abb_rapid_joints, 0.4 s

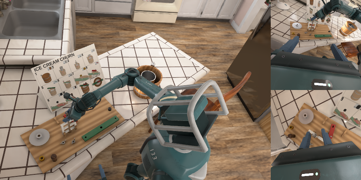R joints 78 38 -77 103 -127 76 55, 575 -131 165, 58 9 -81, 16 -99 0, 37. L joints 20 44 13 141 -87 84 1, 357 166 298, 44 -77 -45, -84 -53 9, 110. Torso joints 390. Base. Camera 227 438 1150, 3 -66 -75, -97 -21 15
T_ROB_R: MoveAbsJ [78.3,38.3,-77.1,102.6,-126.8,76.3,55.0], vmax, fine, tool0;
T_ROB_R: g_MoveTo 37.4;
T_ROB_L: MoveAbsJ [20.3,43.7,12.9,141.1,-87.3,83.6,1.3], vmax, fine, tool0;
T_ROB_L: g_MoveTo 110.0;
Set_torso [389.8];
Set_base [0.0,0.0,0.0];

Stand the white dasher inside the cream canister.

T_ROB_R: MoveAbsJ [78.3,38.3,-77.0,102.6,-126.8,76.3,55.0], vmax, fine, tool0;
T_ROB_R: g_MoveTo 0.4;
Set_base [-0.1,0.0,0.0];
